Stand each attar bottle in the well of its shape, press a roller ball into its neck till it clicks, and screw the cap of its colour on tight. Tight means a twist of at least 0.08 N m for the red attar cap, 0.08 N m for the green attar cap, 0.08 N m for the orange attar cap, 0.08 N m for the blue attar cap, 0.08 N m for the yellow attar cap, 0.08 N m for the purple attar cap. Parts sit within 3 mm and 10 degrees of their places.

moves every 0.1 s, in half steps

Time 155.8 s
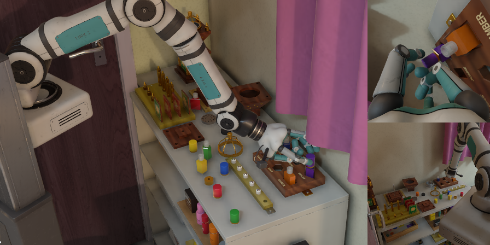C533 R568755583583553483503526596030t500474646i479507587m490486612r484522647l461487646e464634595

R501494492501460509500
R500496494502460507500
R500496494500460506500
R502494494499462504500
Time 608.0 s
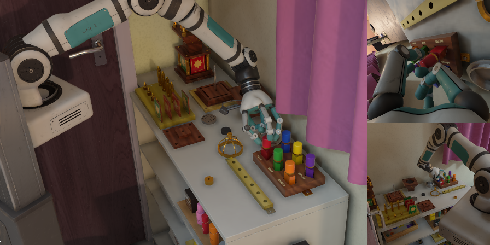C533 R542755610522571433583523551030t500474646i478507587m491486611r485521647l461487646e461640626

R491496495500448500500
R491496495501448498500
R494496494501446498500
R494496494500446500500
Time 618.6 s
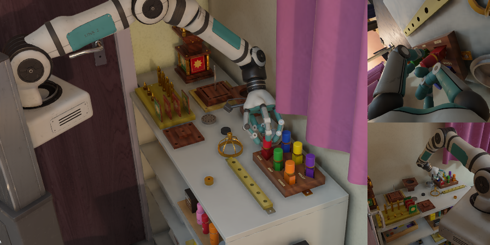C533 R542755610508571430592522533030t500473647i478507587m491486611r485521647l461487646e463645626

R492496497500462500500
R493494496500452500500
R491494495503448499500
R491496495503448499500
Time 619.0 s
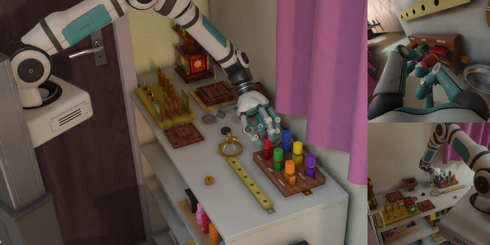C533 R541755609532571437575522563030t500473647i478507587m491486611r485521647l461487646e459633625

R491496495500446500500
R494496494500446500500
R494496492500448500500
R494498492500448500500
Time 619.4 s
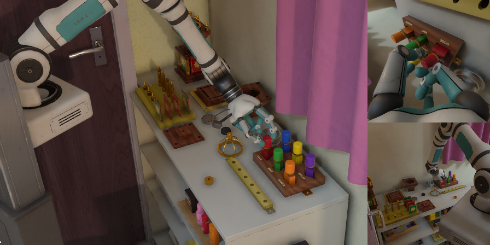C533 R541754609554571454544522587030t500473647i478507587m491486611r485521647l461487646e455624620

R496498492500450500500
R496498492500452500500
R498498493500454500500
R498498493501456498500
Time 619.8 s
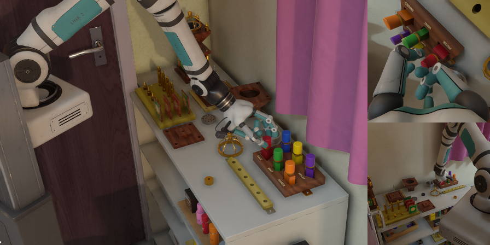C533 R540754608566571476511523597030t500473647i478507587m491486611r485521647l461487646e454619612

R498498493503456499500
R498498493502456501500
R500498494500458500500
R499498496500458500500
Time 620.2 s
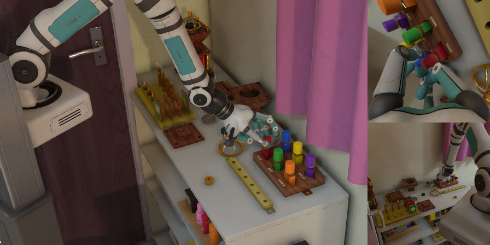C533 R541754607570571499480522596030t500473647i478507587m491486611r485521647l461487646e455617603

R501496496500458500500
R502496494501458498500
R502498494501456498500
R500498494500456500500
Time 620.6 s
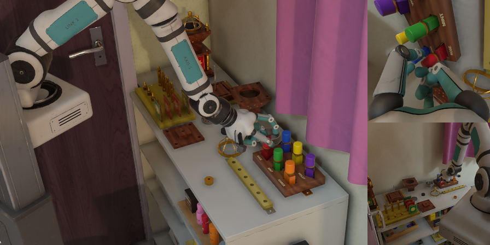C533 R541754607568571520452522585030t500473647i478507587m491486611r485521647l461487646e456618594

R499498496500458500500
R501498496500456500500
R501498496500454500500
R502498494503450499500
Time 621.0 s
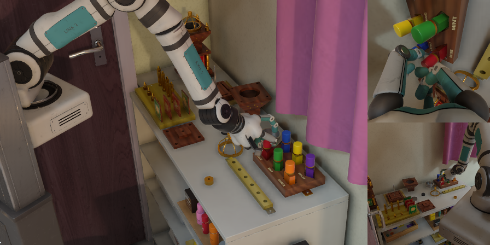C533 R542754606558571540427522565030t500473647i478507587m491486611r485521647l461487646e457620586

R502500494503446499500
R502500494501446498500
R503498497501448498500
R501498498502456501500
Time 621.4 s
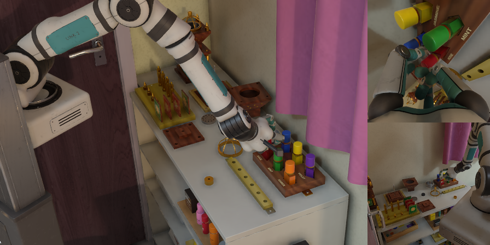C533 R543754606539570560408523533030t500473647i478507587m491486611r485521647l461487646e460628580

R499498497500470500500
R498498499500484500500
hold
hold
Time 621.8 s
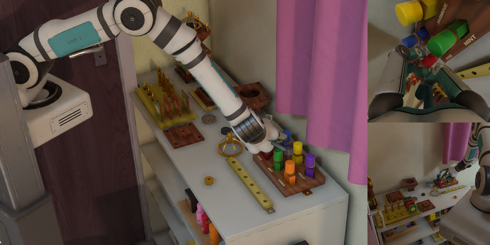C533 R542755606529570566404522519030t500473647i478507587m491486611r485521647l461487646e462632578

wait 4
R497496501
hold
hold
hold
Rt500511499r506492499
hold
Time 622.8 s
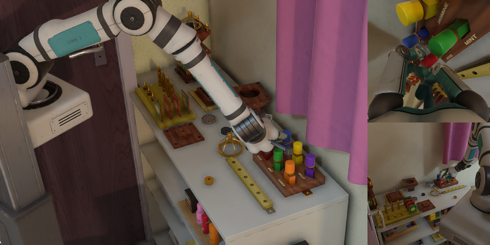C533 R542754606529570566404522519028t500476647i478507587m491486611r486520647l461487646e462631578

Rt500508500
Rt500505500r504494499
Rt500508498r506490497
Rt500510496r507489496
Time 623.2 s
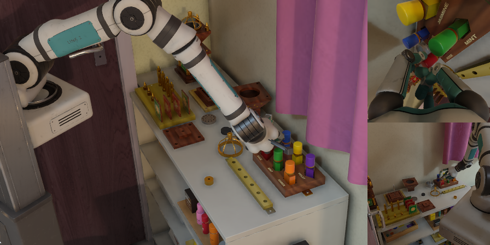C533 R542754606529570566404522519021t500481648i478507587m491486611r488517648l461487646e462631578

Rt500512494r508486494
Rt500513492r509484491
Rt500514490r509482490
hold
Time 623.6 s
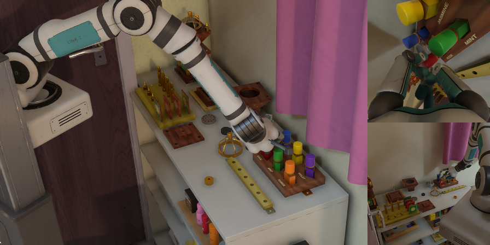C533 R542754606529570566404522519020t500483647i478507587m491486611r489517649l461487646e462631578

hold
hold
R496498501499508497500
R496498501499520497500
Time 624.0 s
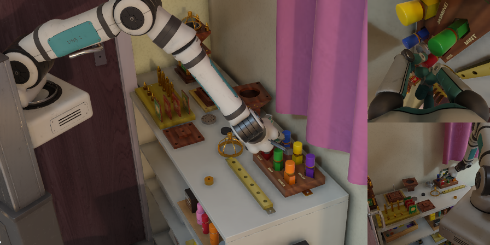C533 R542754606531570565405522521020t500484646i478507587m491486611r488517649l461487646e461631578

R493498502500530500500
R492498504500538500500
R492498504498544499500
R492498504496544501500
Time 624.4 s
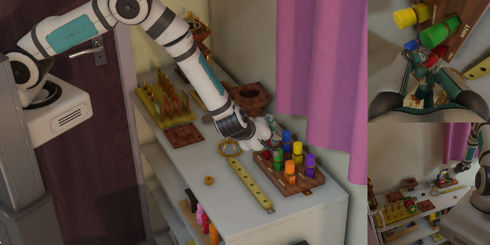C533 R542754606547570554414522546020t500484646i478507587m491486611r488517649l461487646e459625582

R492498504497544501500
R492498504498544499500
R494498504499544497500
R496498505498544499500
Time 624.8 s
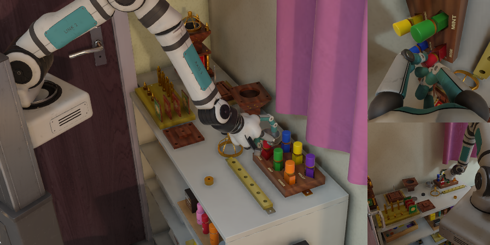C533 R541754606561570536433522571020t500484646i478507587m491486611r488517649l461487646e457620588

R496498505500542500500
R494498504500542500500
R495498503498542499500
R496498505498542499500
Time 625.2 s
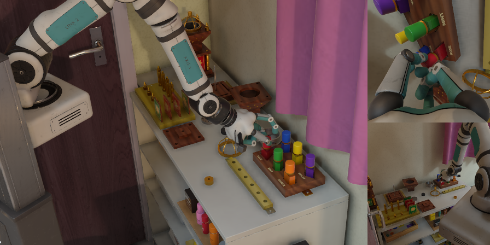C533 R541754607569571515458522588020t500484646i478507587m491486611r488517649l461487646e455617597

R498498506500544500500
R499498504500544500500
R497498503499542497500
R497498503499542497500
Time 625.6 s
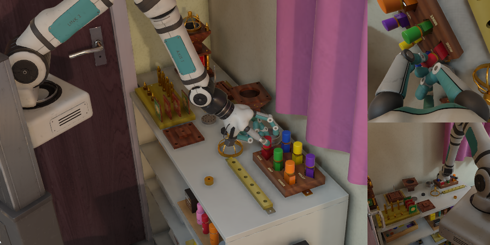C533 R541754608571570493487522597020t500484646i478507587m491486611r488517649l461487646e455617606

R499498504500544500500
R501500504500544500500
R501500504500544500500
R499498504500546500500
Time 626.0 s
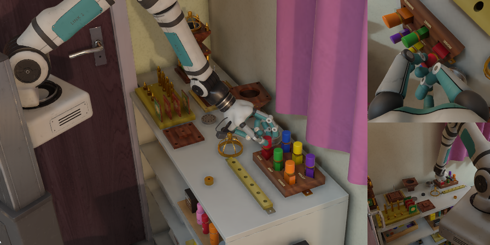C533 R541755608566570474514522597020t500484646i478507587m491486611r488517649l461487646e455620614

R499498504499546502500
R499500504499544502500
R501500503500544500500
R501500503498546499500
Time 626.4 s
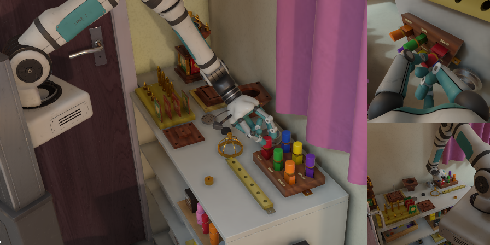C533 R541755609552571452548522585020t500484646i478507587m491486611r488517649l461487646e456625621

R501498503500546500500
R501498504500544500500
R503500503500544500500
R504500501499544502500
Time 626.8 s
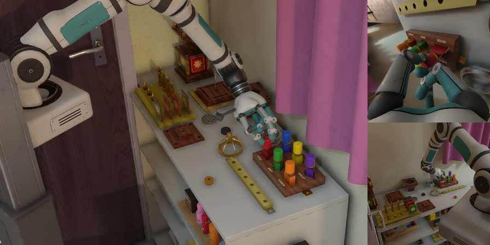C533 R541755610534571438573522564020t500484646i478507587m491486611r488517649l461487646e459633625

R504498501499544502500
R504498501500542500500
R502500501500536500500
R500500500500528500500
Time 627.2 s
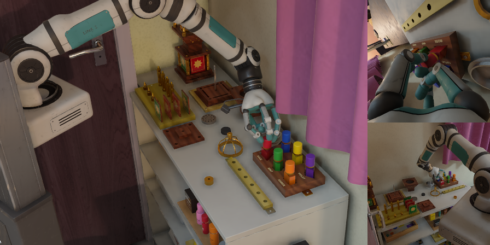C533 R542755610513571430589522539020t500484646i478507587m491486611r488517649l461487646e462643626

R500498500500518500500
hold
hold
hold
